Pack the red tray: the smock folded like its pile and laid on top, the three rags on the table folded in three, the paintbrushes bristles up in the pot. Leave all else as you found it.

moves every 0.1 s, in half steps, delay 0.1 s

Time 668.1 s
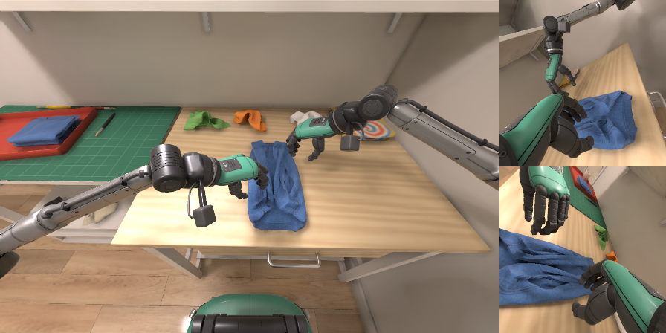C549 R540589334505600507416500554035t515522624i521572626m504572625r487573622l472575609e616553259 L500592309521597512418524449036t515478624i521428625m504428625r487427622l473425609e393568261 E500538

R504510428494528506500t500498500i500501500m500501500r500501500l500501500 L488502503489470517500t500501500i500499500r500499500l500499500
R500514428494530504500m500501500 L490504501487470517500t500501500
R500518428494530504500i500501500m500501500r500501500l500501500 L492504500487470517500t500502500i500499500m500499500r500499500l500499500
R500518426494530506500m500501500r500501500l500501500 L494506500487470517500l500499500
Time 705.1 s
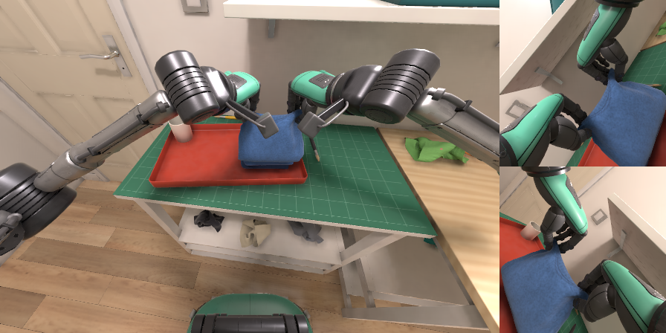C550 R527557341500589546450460577005t516529624i523551626m503548626r487547622l472549610e614550265 L497557341501588547451541423005t517465624i522443626m508447628r487453622l472451609e410558281 E500538

hold
hold
hold
hold
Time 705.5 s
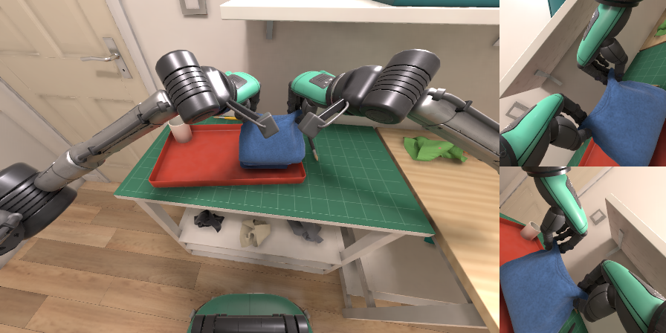C549 R527556341499589547450459577005t516529624i523551626m503548626r487547622l472549610e612551266 L497556341500588547450541423005t517465624i522443626m508447628r487453622l472451609e409558282 E500538

hold
hold
hold
hold
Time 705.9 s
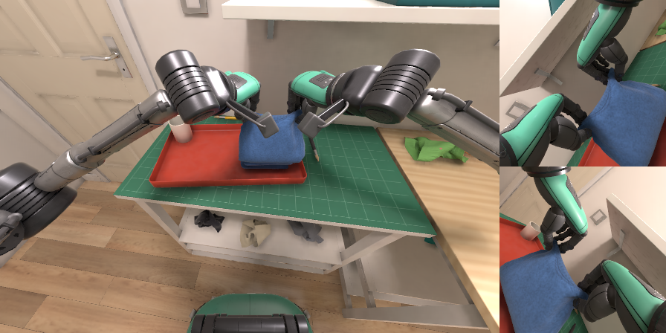C549 R527556341499589546450459577005t516529624i523551626m503548626r487547622l472549610e613551265 L497556341500588547450541423005t517465624i522443626m508447628r487453622l472451609e409558282 E500538

R500500500
hold
hold
hold
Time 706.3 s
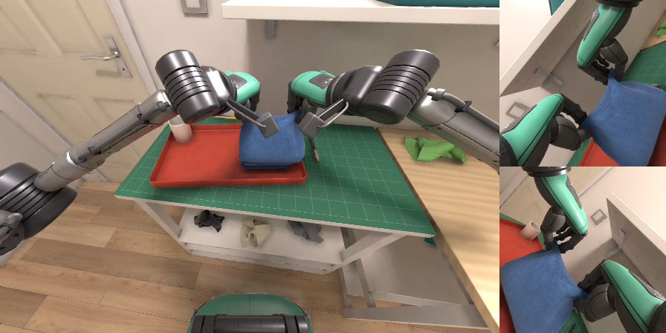C549 R527557341499589546450460577005t516529624i523551626m503548626r487547622l472549610e613551265 L497557341500588547450541423005t517465624i522443626m508447628r487453622l472451609e409558282 E500538

R500498500
hold
hold
hold
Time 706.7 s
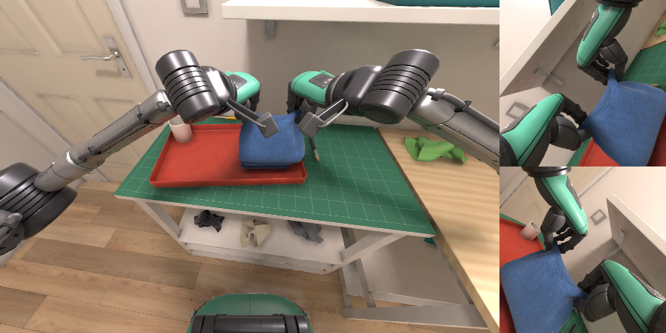C549 R527556341499589546450460577005t516529624i523551626m503548626r487547622l472549610e613551265 L497557341500588547450541423005t517465624i522443626m508447628r487453622l472451609e409558282 E500538

hold
hold
hold
R502512506 L500512508
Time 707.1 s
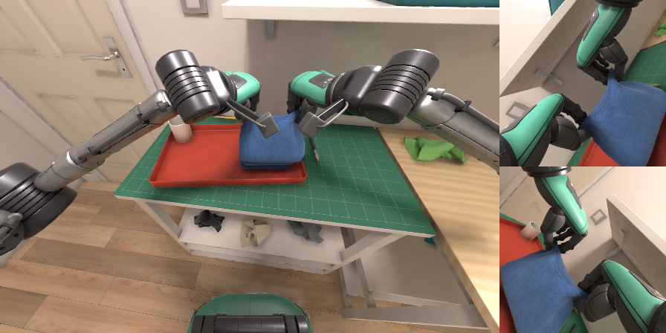C549 R527556341499589546450460577005t516529624i523551626m503548626r487547622l472549610e613551265 L497557341500588547450541423005t517465624i522443626m508447628r487453622l472451609e409558282 E500538

R503526514498500500500 L501526514498500500500
R505532520496498500500 L499532518496500500500
R505530522 L499532520
R503530522 L499530522498498500500
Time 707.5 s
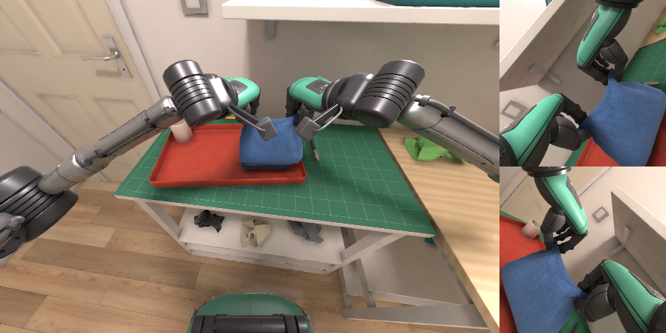C549 R527561344499589545450461577005t516529624i523551626m503548625r487547622l472549610e612552265 L497561343500589545450539423005t517465624i522443626m508447628r487453622l472451609e409560282 E500538

R503530522498500498500 L499530522496498500500
R503528524494500498500 L499528526494500500500
R503522528492500500500 L500524530492500500500
R504520532492500500500 L500520532492500500500
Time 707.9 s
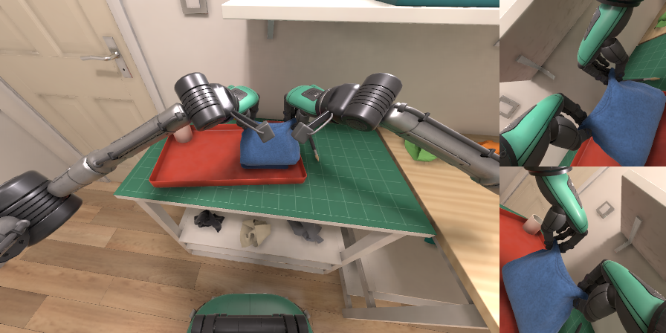C549 R527568349500591542449463578005t516529624i523551626m503547625r487547622l472549610e610555267 L497568349500591542451537421005t517465624i522443626m508447628r487453622l472451609e410562281 E500538

R504518534492500500500 L500518532492500500500
R504518534490500501500 L500520532490500501500
R504520532490500501500 L500520532490500501500
R504522532490500501500 L500522532490500501500
